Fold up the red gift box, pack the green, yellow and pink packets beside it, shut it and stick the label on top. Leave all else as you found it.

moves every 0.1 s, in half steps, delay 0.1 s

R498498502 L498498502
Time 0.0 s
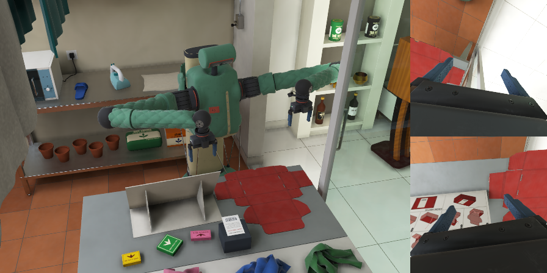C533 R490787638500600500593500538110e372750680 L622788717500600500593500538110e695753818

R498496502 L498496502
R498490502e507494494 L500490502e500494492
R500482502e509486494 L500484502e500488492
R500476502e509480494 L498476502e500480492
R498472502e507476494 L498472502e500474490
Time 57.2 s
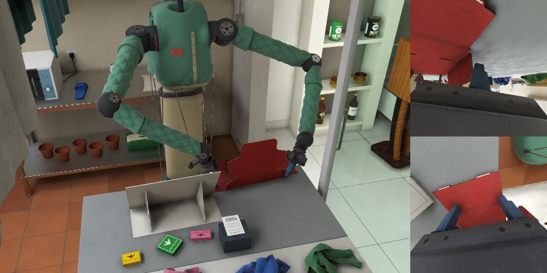C533 R504838654525597506475500597088e384716648 L598832659453569444567486427000e648728796

L472516532529460514500
L469514527529462511500
L467512521528464509500
L461514520529464511500e494518491
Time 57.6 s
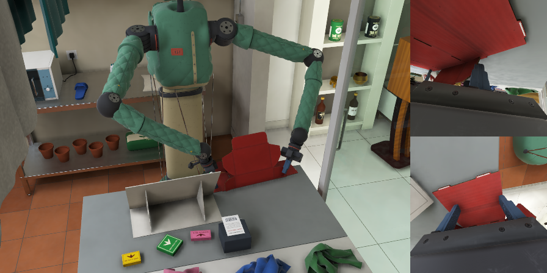C533 R504838654525597506475500597088e384716648 L596833665462575446585505447000e650722795

L457514519526462509500e488540500
L455514517526458509500e486546503
L457512511524452507500e485546495
L460512506524448505500
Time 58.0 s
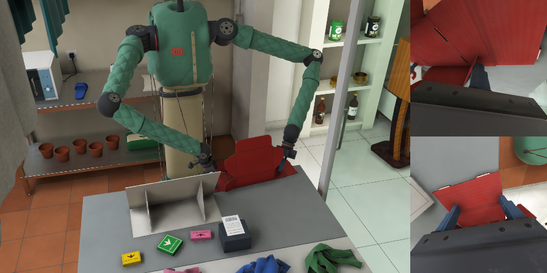C533 R503838654525597506476500597088e384716648 L590834670472583451595518476000e648728797

L460506504521442502500
L460500504520444496500
L454500497516452487500
L453500487510464480500
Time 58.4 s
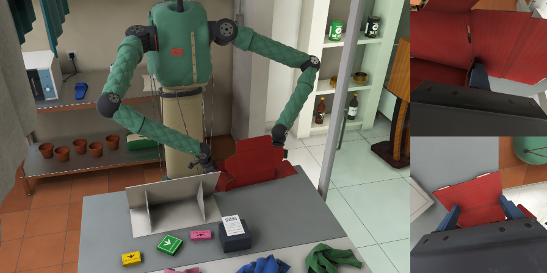C533 R503838654525597506476500597088e384716648 L582836670491590457597518517000e644738793

L451502477507478474500
L455502468505488474500
L468502462503496485500
L480502463503498493500
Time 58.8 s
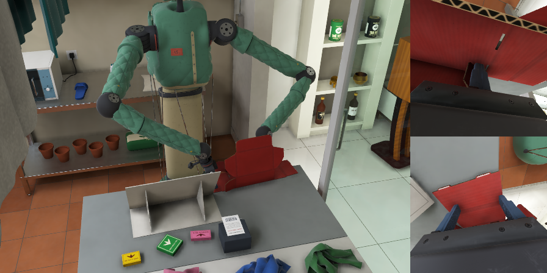C533 R503838654525597506476500597088e384715648 L573837665511591461595502531000e637750783

L492500479
hold
hold
L502498508e504494499
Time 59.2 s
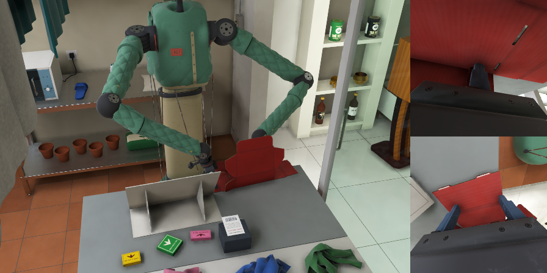C533 R503838654525597506476500597088e384715648 L571837661513592462595500532000e636752780

L509498527498502502500e513484516
L523498542496502509500e524470540
L536498548492506522500
L552492545492506530500
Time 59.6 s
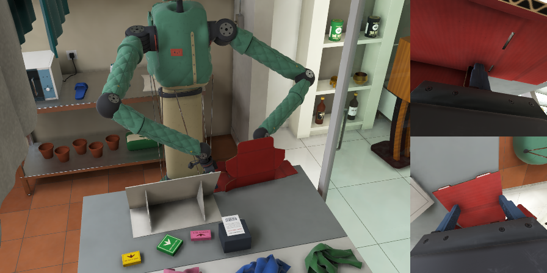C533 R503838654525597506476500597088e384716648 L575837667508591460595505530000e641745789

L560486537499504525500
L564478542513504514500
L553470563530504506500
L541468571535502501500
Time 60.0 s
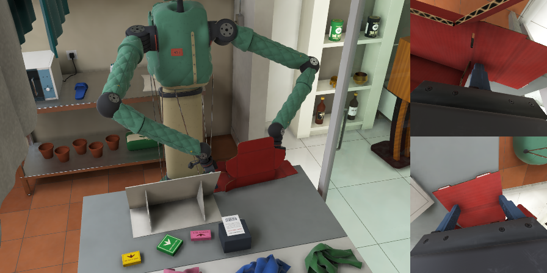C533 R503838654525597506476500597088e384716648 L588834677493593464594518528000e648730798

L519480545522500500500
L503494516508500500500
hold
hold
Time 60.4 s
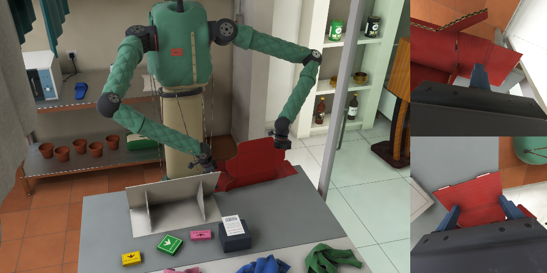C533 R503838654525597506476500597088e384716648 L592831685492597476594515530000e649727800

L509498547502500502500
L519496592507500505500
L517496615507502505500
L502496614507502505500
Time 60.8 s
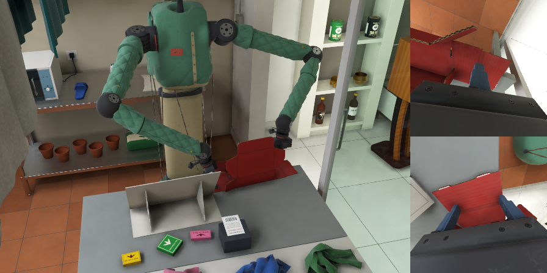C533 R503838654525597506476500597088e384716648 L595831697490597479594516530000e652717810

L471498602507500505500
L440498588507500505500
L415500554
L404498521e493536475
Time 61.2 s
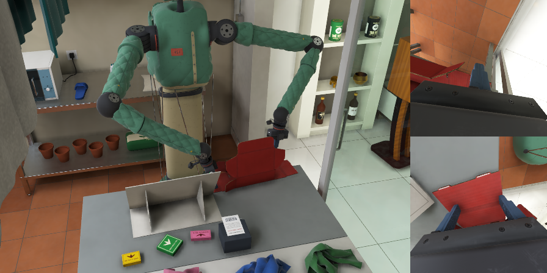C533 R503838654525597506476500597088e384716648 L587831717487598483594517530000e652712816

L414500480502500500500e489560455
L434498448
L473498436
L507496442
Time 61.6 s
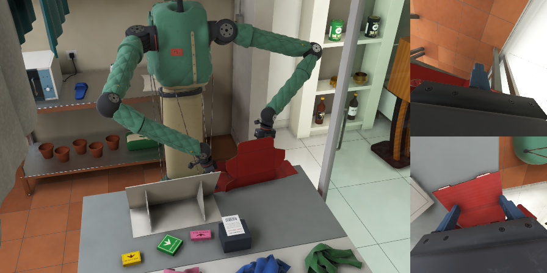C533 R503838654525597506476500597088e384716648 L571831711487598484594517530000e650724807

L533500461502500500500
L544504477502500502500
L544510477505502503500
L537518470509502502500
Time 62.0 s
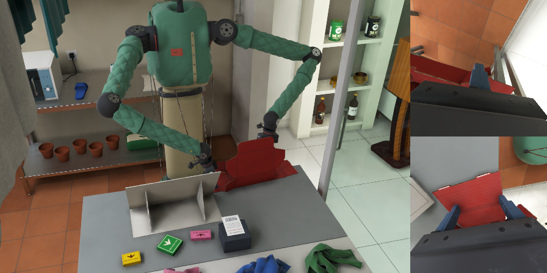C533 R503838654525597506476500597088e384716648 L579832703486598486594517530000e650724805

L524518458511500504500
L514516450511500506500
L503502444506500507500
L495498446502500508500
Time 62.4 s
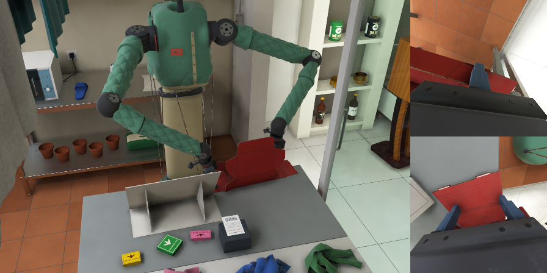C533 R503838654525597506476500597088e384716648 L583835694482598493593519531000e648730797

L480498453499500506500
L469498455501500504500
L458500464509502502500e480534443
L449502471519502502500
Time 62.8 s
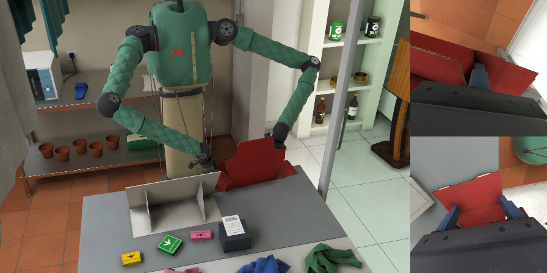C533 R503838654525597506476500597088e384716648 L579835684478597495592522531000e645736789

L446504484526502497500
L443506499529504490500
L449504512524504487500
L457502519514502487500
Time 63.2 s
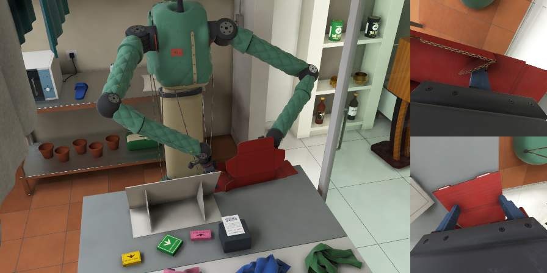C533 R503838654525597506476500597088e384715648 L568837681482597513594513532000e639744776

L475502517506500491500
hold
hold
L502498500
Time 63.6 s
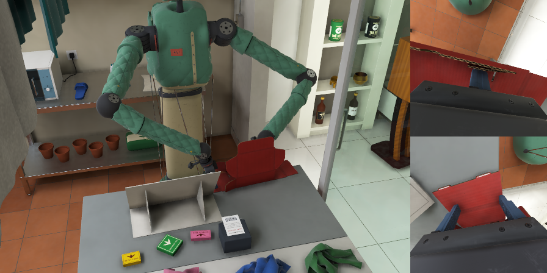C533 R503838654525597506476500597088e384716648 L564837684487598517594507532000e638745774

L516498491495500507500
L535498481488498513500
L552498483476498513500
L560496496467496511500
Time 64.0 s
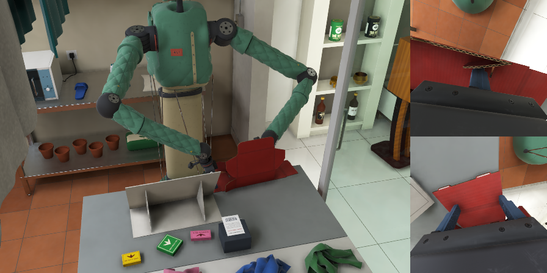C533 R503838654525597506476500597088e384715648 L569837681481598512594514532000e641742780

L563492510470496504500
R496520501 L563488518478498492500
R503488493500490500500 L570480504481498477500
R507456484500484500500e515472493 L575470487481498467500
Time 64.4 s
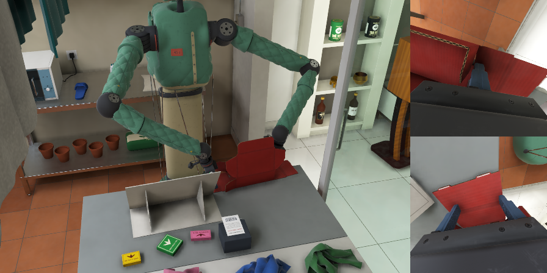C533 R503838654525597506475500597089e384715648 L583836683482598492593520531000e646734792

R507452486e515472493 L574468481483498465500
R502474500500496500500 L563472487485496468500
R497492507 L538480494492498479500
L512490500
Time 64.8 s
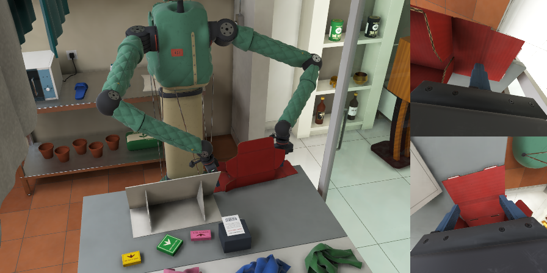C533 R505832652524597508469500595090e385710647 L598831679505598481595501531000e648729795

hold
hold
hold
hold
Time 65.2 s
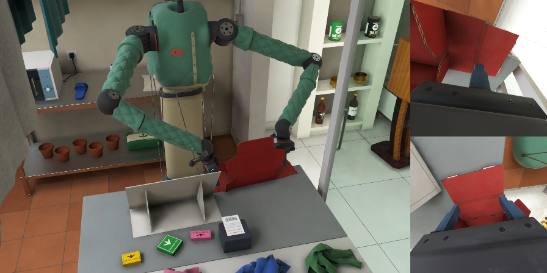C533 R505832652524597508469500595090e385710647 L599830679506598481595500531000e648729795

R495498487479502498460 L498500498500500500540
R494498471458504496460 L499504494500500500540
R498498458446506495460 L500508490498500500540
R502498449444508495460 L500512488498500500540
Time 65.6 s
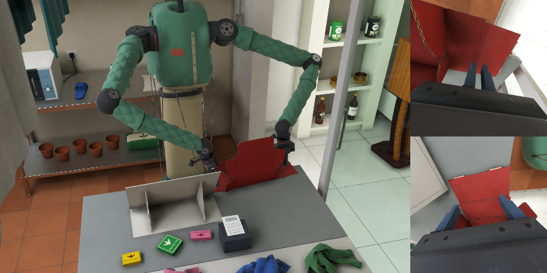C533 R504832647526596489471518594073e384710647 L599831678506598481595500531034e647730794

R511498445451508498460 L498516490500500500540
R517504442462508502460 L499518494500500498538
R520512447470506504476e547528503 L502518498e494514481
R516520458476504503500e547528503 L500516500500500500500
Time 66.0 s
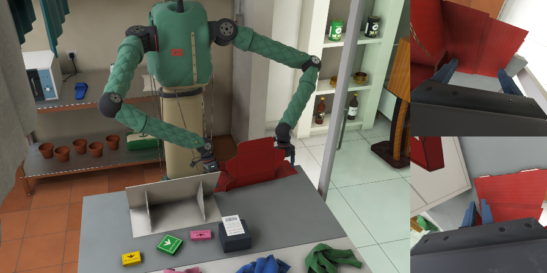C533 R507832635525587458476547585000e389716648 L599835676507598480595500531100e646733792

R508526478486502501500 L498514500
R501528494 L495514503
R496520503498500500500 L496510503
R496506503 L496512503
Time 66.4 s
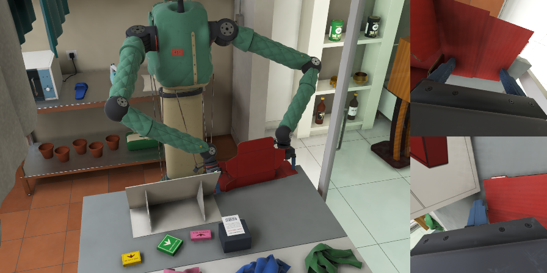C533 R509838631523584451476554581000e392720649 L599838675506598480595500531100e646733791

R494504509 L496512503500504500500
R492504520 L496512503502506500500
R488504531502504500500 L496512503502508500500
R483504538502508500500 L496512503500510500500
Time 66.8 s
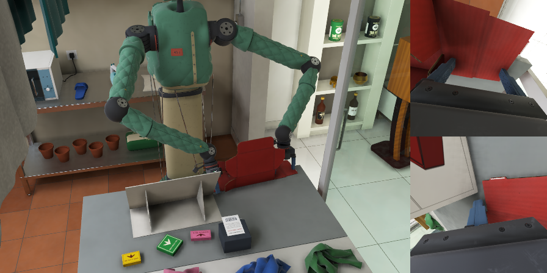C533 R508838633523583449476555580000e391722649 L599838675506598480596500529100e646733791

R480504543504510501500e503514504 L497512505500512500500
R482504542504512501500e505512503 L497512505500510500500
R483504538502510502500 L496512503500508500500
R484504534502508502500 L496512503500508500500
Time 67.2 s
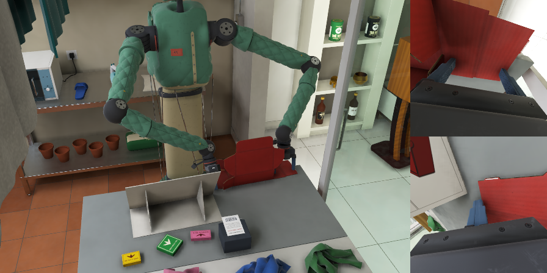C533 R505838640519583448483555582000e390724650 L599838675505598479597500523100e646733791

R489504525502506502500
R493504514
hold
hold
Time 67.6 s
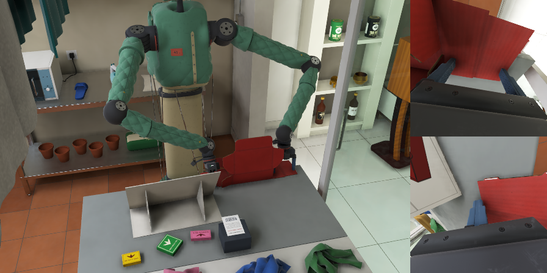C533 R504838643517583447486556582000e390725650 L599838675504598479598500520100e646733791

R498484498504500499500 L498514502
R504466487507498493500 L499516504500498500500
R516460470511496471500e453488501
R526466458514494450500e425510513
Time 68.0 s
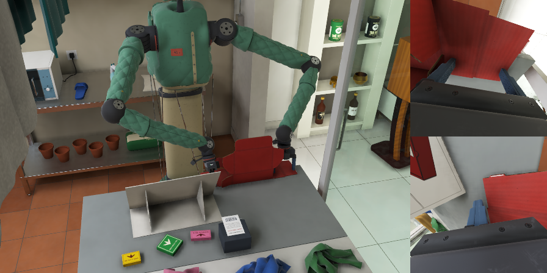C533 R506833640525583450490553584000e384723650 L599838675504598479598500519100e646733791

R538478458516496440500e422542526 L496516503
R548486464516498438500
R550498486517500443500
R546508505521504453500
